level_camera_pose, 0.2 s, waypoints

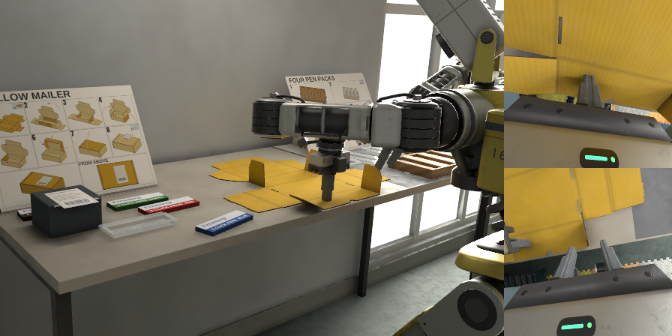R 383 384 1523, -28 90 32, 76 0 65, 45. L 216 459 1442, -1 100 0, 76 0 65, 0. Base. Camera 474, 1 26 97, 100 -4 0
R596596631472590532576500565045 L554615610499600500576500565000 B500500500

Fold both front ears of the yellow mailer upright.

R594602633473591532576500565042 L552610609499600501576500565000
